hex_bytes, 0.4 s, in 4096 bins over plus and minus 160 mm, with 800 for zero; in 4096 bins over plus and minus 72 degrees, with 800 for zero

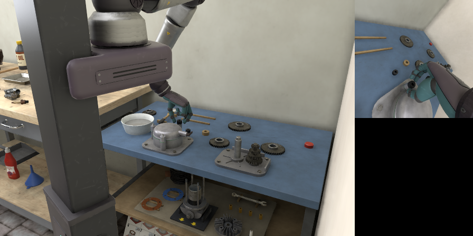R 2 487 1158, 1 100 0, 100 -1 1, 26, tips 16 26 124, 24 67 125, 6 67 125, -10 41 64, -22 40 57. Base. Camera 572, -1 38 92, 100 1 0

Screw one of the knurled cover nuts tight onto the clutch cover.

8037F7804804805800E818028877F27EF7A38007F77A67F98018038168087F081C800800800
